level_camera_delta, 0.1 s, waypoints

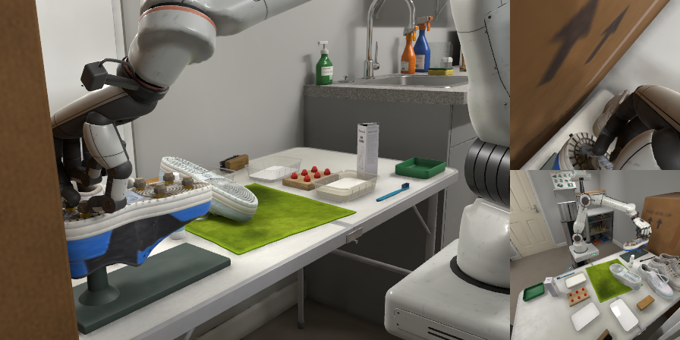R -239 214 655, -10 99 5, -86 -12 50, 9, tips 25 45 155, 25 88 157, 9 62 105, -14 57 94, -30 55 85. Base. Camera 1072, -1 24 97, 100 3 0

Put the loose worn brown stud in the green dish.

R501500500501499500493t500505500i501495500m500499501r500501499l501500500 B500501500
